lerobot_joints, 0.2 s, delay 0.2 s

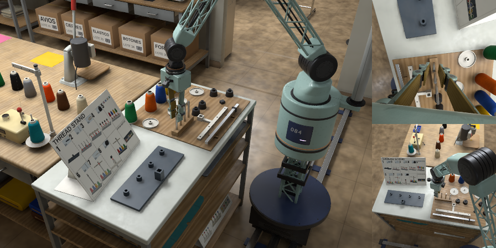R joints 49 34 114 0 32 -34, 477 -522 120, 0 0 -100, -26 -97 0, 32. Torso joints 145. Camera 1784 256 1155, -71 -40 -58, -48 88 0
{"j1.pos": 49.4, "j2.pos": 34.2, "j3.pos": 114.2, "j4.pos": 0.1, "j5.pos": 31.6, "j6.pos": -34.4, "grip.pos": 18, "t1.pos": 145.3}

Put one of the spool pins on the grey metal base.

{"j1.pos": 49.4, "j2.pos": 34.2, "j3.pos": 114.2, "j4.pos": 0.1, "j5.pos": 31.6, "j6.pos": -34.4, "grip.pos": 0, "t1.pos": 145.3}
